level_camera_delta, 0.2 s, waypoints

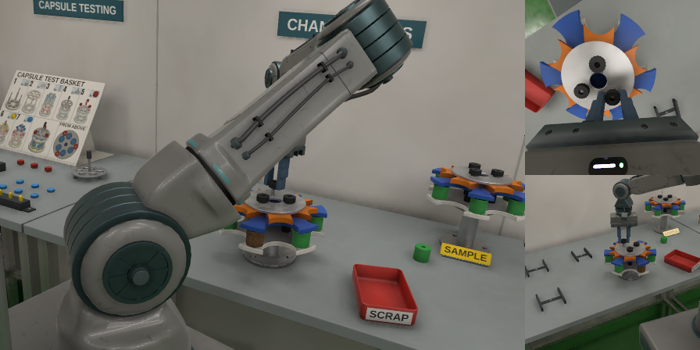R 53 311 939, -1 100 2, -71 -2 70, 26. Base. Camera 476, 3 30 95, 100 -8 0

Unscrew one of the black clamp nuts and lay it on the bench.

R500498500500501500474 B500500500
